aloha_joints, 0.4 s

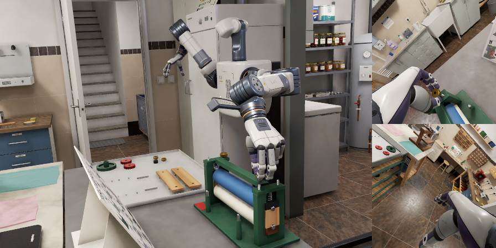R joints 148 16 74 104 68 95 57, 194 -596 379, 0 0 -100, 100 0 0, 96, tips 15 -12 123, 21 106 124, 4 106 125, -13 107 122, -28 104 102. L joints 104 73 -107 43 65 -69 58, 480 827 204, 0 0 -100, -13 -99 0, 17, tips 15 -30 124, 24 -62 125, 6 -62 125, -11 -43 56, -22 -42 51. Torso joints 747. Base. Camera 914 1488 501, -34 -92 -20, -93 36 -6
[1.823, 1.272, -1.866, 0.745, 1.126, -1.204, 1.004, 0.18, 0.015, -0.030, 0.124, 0.024, -0.062, 0.125, 0.006, -0.062, 0.125, -0.011, -0.043, 0.056, -0.022, -0.042, 0.051, 2.582, 0.271, 1.287, 1.815, 1.185, 1.653, 0.989, 1.00, 0.015, -0.012, 0.123, 0.021, 0.106, 0.124, 0.004, 0.106, 0.125, -0.013, 0.107, 0.122, -0.028, 0.104, 0.102, 0.747, 0.000, 0.000, 0.000]

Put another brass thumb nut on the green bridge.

[1.802, 1.260, -1.865, 0.735, 1.135, -1.192, 1.014, 0.02, 0.014, -0.041, 0.121, 0.023, -0.057, 0.124, 0.006, -0.055, 0.122, -0.011, -0.043, 0.056, -0.022, -0.042, 0.051, 2.582, 0.271, 1.286, 1.815, 1.185, 1.653, 0.989, 1.00, 0.015, -0.012, 0.123, 0.021, 0.106, 0.124, 0.004, 0.106, 0.125, -0.013, 0.107, 0.122, -0.028, 0.104, 0.102, 0.747, 0.000, 0.000, 0.000]
